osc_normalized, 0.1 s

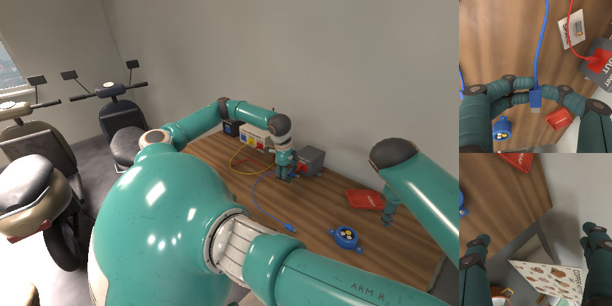R 469 -382 200, 59 -20 -78, 72 -30 62, 126, tips 0 -75 146, 12 74 147, -12 74 147. L 443 -39 98, 23 -8 -97, 96 21 21, 8, tips 0 14 129, 12 -9 129, -12 -13 131. Base. Camera -81 -408 622, 48 69 -55, 78 -61 -8

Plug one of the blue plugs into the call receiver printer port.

[0.000, 0.000, 0.000, 0.000, 0.000, 0.000, -1.00, 0.000, 0.000, 0.000, 0.000, 0.000, 0.000, 0.000, 0.000, 0.000, -0.023, 0.112, 0.041, -0.044, -0.053, 0.088, 1.00, 0.000, 0.000, 0.000, 0.000, 0.000, 0.000, 0.000, 0.000, 0.000, 0.000, 0.000, 0.000]
